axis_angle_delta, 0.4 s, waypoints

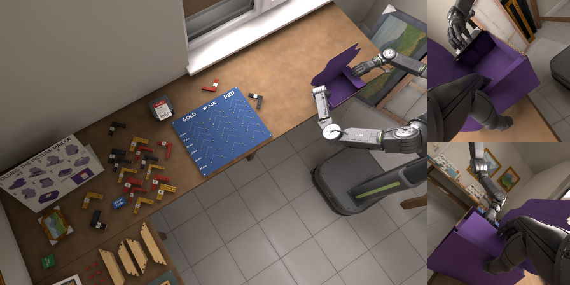R 516 -95 844, 8 58 -81, 12 80 58, 56, tips 13 4 104, 18 74 105, 4 71 105, -10 75 102, -24 76 91. L 506 138 777, 0 6 -100, -9 99 6, 51, tips 13 -8 104, 18 -71 105, 4 -71 105, -11 -71 102, -23 -73 92. Base. Camera 121 1124 2444, 28 -16 -95, -51 -86 -1

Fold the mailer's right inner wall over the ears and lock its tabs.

right position: -0.1 1.0 -0.7; rotation: -0.95 0.10 0.28 17.7; gripper: 5.7; thumb: 0.0 0.1 0.0; index: 0.0 -0.1 0.0; middle: 0.0 0.2 0.0; ring: 0.0 -0.1 0.0; little: 0.0 -0.1 0.0
left position: -0.2 0.2 -1.3; rotation: 0.96 0.29 0.02 1.9; gripper: 5.5; thumb: 0.0 0.0 0.0; index: 0.0 -0.9 0.0; middle: 0.0 0.1 0.1; ring: 0.0 -0.1 0.0; little: 0.0 0.0 0.0
base: 0.0 0.0 0.0
